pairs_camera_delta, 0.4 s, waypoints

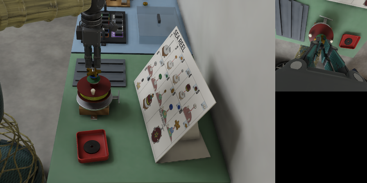R -153 -105 1106, -6 74 66, 4 67 -74, 13. Camera 881, 6 -74 -67

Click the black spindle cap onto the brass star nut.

position x=-1 y=+9 z=+9 grip=-6
